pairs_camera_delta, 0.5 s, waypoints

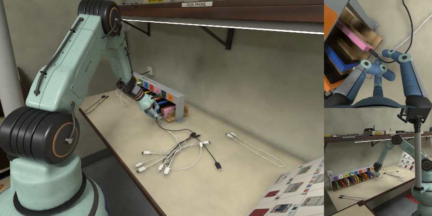R -16 40 990, 62 64 46, -55 77 -33, 27, tips 0 29 102, 17 10 147, -14 8 147. Base. Camera 536, 1 -89 -46

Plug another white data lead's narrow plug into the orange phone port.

position x=-3 y=-6 z=-2 rotation rx=+0.1 ry=-0.5 rz=-0.3 grip=-1 thumb thumb_x=+0 thumb_y=+0 thumb_z=+0 index index_x=-2 index_y=-1 index_z=-1 middle middle_x=-1 middle_y=+0 middle_z=+0 | base forward=+0 left=+0 turn_left=+0.0
